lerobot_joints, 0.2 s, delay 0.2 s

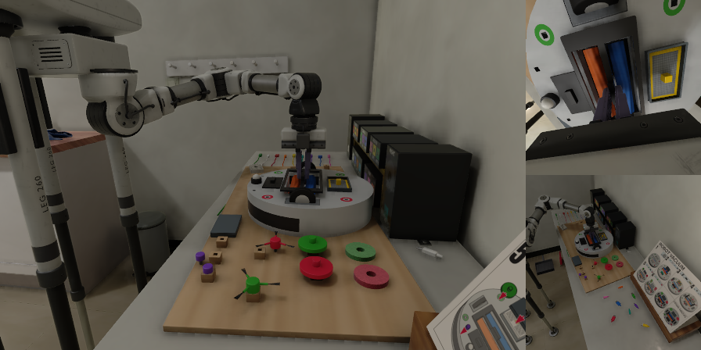R joints -63 102 90 108 79 86 46, 710 66 112, 0 0 -100, 100 -3 0, 9. Torso joints 638. Base. Camera 720 -696 339, -15 95 -29, 99 15 -2
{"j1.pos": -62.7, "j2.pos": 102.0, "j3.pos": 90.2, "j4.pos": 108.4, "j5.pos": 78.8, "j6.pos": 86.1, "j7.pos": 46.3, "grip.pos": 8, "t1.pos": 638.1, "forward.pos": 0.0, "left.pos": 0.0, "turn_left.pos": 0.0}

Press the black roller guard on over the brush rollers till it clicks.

{"j1.pos": -62.7, "j2.pos": 101.6, "j3.pos": 90.7, "j4.pos": 108.5, "j5.pos": 79.3, "j6.pos": 85.7, "j7.pos": 46.2, "grip.pos": 0, "t1.pos": 638.1, "forward.pos": -0.1, "left.pos": 0.0, "turn_left.pos": 0.0}
